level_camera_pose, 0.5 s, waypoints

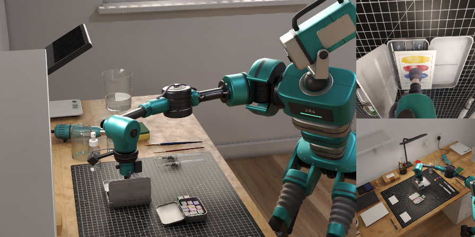R -145 794 1414, 0 100 -1, -41 1 91, 0. Camera 823, 0 38 93, 100 0 0
R464699604500600499459501591000

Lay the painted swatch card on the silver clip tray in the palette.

R465700601500600499457501590000
